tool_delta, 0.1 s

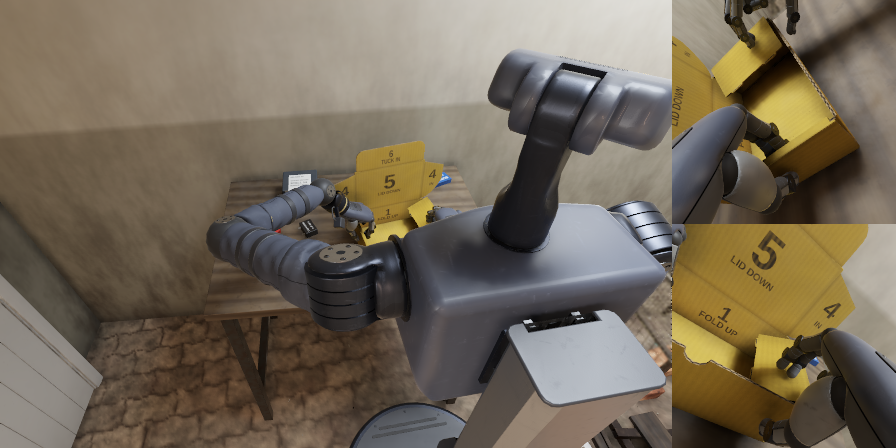R 258 802 807, -9 89 46, -15 -46 87, 54, tips 15 12 125, 24 82 125, 7 80 125, -10 40 66, -21 39 60. L 43 831 816, 0 100 3, -96 1 -27, 5, tips 15 -36 122, 22 -56 124, 6 -56 122, -10 -44 54, -22 -42 51. Base. Camera 873, -3 69 73, 100 4 0

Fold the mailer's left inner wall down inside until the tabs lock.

R489507500519503492497t500498500i500501500m498490499r500500500l500500499 L503507523498504500504t500502500i500497500m500497500r500500501l500500500 B500500500
